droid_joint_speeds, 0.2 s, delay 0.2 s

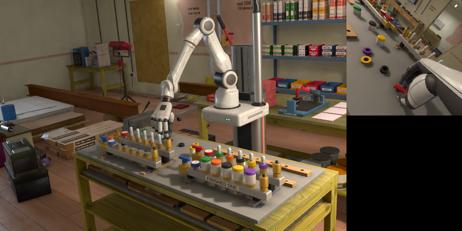R joints 19 15 132 74 28 -124, 539 -55 52, 0 0 -100, 92 39 0, 25, tips 21 43 176, 33 89 178, 9 89 178, -14 57 94, -30 56 84. Torso joints 535. Base. Camera 1916 1473 742, -66 -70 -27, -71 70 -8

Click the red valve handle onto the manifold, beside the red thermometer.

[0.00, 0.01, 0.01, 0.04, 0.00, -0.04, 0.88, 0.002, 0.017, 0.001, 0.000, -0.019, 0.000, 0.000, -0.019, 0.000, 0.000, 0.000, 0.000, 0.000, 0.000, 0.000, 0.000, 0.000, 0.000, 0.00]
